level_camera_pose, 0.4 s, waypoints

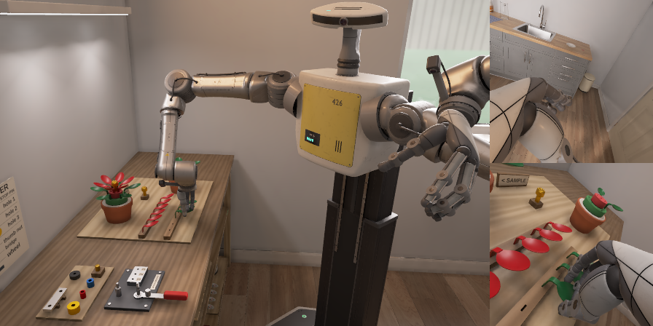R -226 722 1318, -1 100 -2, -10 2 99, 15, tips 15 32 136, 25 77 136, 6 48 125, -12 67 132. L 256 238 539, -77 63 -11, -25 -13 96, 104, tips 9 10 133, 25 -112 135, 6 -113 135, -11 -113 131. Base. Camera 785, 1 37 93, 100 -2 0
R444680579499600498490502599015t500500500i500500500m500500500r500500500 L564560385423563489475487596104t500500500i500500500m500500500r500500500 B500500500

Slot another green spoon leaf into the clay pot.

R442663583499600498515502599000t501507499i500497499r500499499 L564559385423563488475487596104
